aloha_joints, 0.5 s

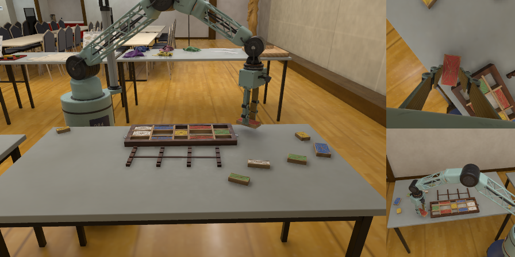R joints -24 53 68 0 59 20, 921 393 76, 0 -1 -100, 7 -100 1, 55. Torso joints 12. Base. Camera 1622 -699 585, -65 65 -41, 71 71 0
[-0.417, 0.925, 1.180, -0.008, 1.037, 0.347, 0.31, 0.012, 0.000, 0.000, 0.000]

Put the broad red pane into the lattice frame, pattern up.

[-0.346, 0.799, 1.455, -0.001, 0.894, -0.042, 0.26, 0.012, 0.000, 0.000, 0.000]
